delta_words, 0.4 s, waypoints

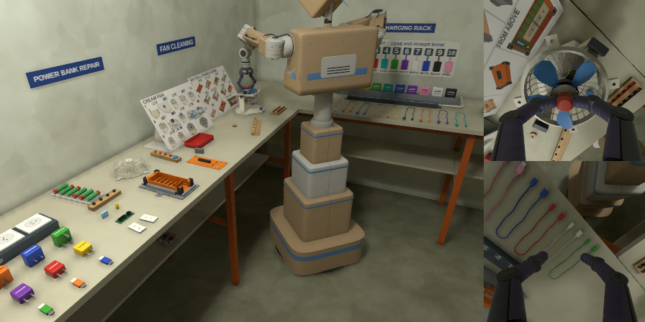R 610 540 2161, 0 100 0, -96 0 -27, 52, tips 0 -35 146, 0 34 147. L 10 587 2198, 0 100 0, 97 0 23, 18, tips 0 18 130, 0 -16 130. Base. Camera 1587, -2 46 89, 100 4 0

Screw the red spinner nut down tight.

R right 0t500500500i500500500 L right 1 up 1 near 1 ccw 25 close 15t500483488i500528480 B500500500
